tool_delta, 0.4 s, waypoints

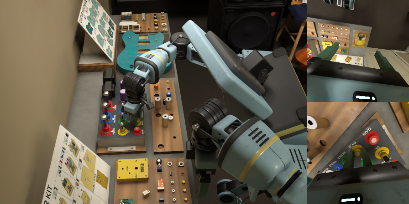R -93 1008 998, 0 100 0, -47 0 -88, 23. L 112 721 511, 0 100 0, -5 0 -100, 110. Base. Camera 1081, -1 67 74, 100 2 0

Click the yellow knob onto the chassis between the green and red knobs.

R500499519500500500489 L500500500 B500500500
